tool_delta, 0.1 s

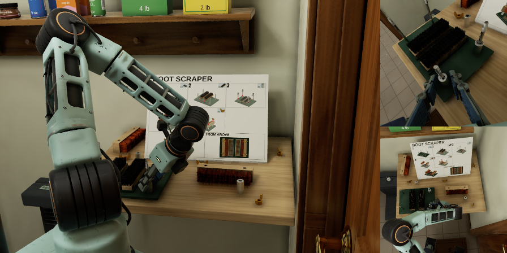R -140 549 1031, -47 77 43, 67 0 74, 32. Base. Camera 1414, -2 35 94, 100 5 0

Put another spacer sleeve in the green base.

R501500483499500501500 B500500500
